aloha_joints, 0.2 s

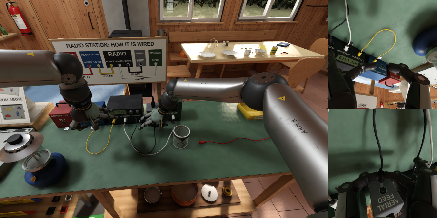R joints 97 14 -116 71 -46 13 63, 680 -2 42, 20 32 -92, -4 95 32, 7, tips 0 -16 129, 23 78 145, 0 9 131, -23 77 145. L joints 124 36 -124 107 -74 2 99, 585 265 177, 28 19 -94, -55 84 0, 24, tips 0 22 129, 23 -103 129, 0 -20 130, -23 -100 131. Torso joints 697. Base. Camera 141 -7 614, 77 -7 -64, -9 -100 0
[2.172, 0.635, -2.160, 1.872, -1.293, 0.043, 1.724, 0.19, 0.000, 0.022, 0.129, 0.023, -0.103, 0.129, 0.000, -0.020, 0.130, -0.023, -0.100, 0.131, 1.691, 0.237, -2.023, 1.236, -0.800, 0.226, 1.107, 0.06, 0.000, -0.016, 0.129, 0.023, 0.078, 0.145, 0.000, 0.009, 0.131, -0.023, 0.077, 0.145, 0.697, 0.000, 0.000, 0.000]

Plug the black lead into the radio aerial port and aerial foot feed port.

[2.172, 0.635, -2.160, 1.871, -1.293, 0.043, 1.724, 0.19, 0.000, 0.022, 0.128, 0.023, -0.103, 0.129, 0.000, -0.020, 0.130, -0.023, -0.103, 0.128, 1.688, 0.214, -2.029, 1.183, -0.801, 0.260, 1.078, 0.00, 0.000, -0.008, 0.125, 0.023, 0.078, 0.145, 0.000, -0.004, 0.124, -0.023, 0.077, 0.145, 0.697, 0.000, 0.000, 0.001]
